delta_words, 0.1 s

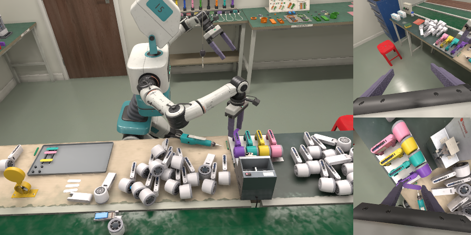R 228 884 1017, 0 100 0, -66 0 -75, 65. L 259 707 1514, 59 71 -40, -56 0 -83, 128. Base. Camera 1752, -4 61 79, 100 6 0

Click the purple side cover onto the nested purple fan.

R right 0 tipaway 0 close 4 L right 0 B515500500
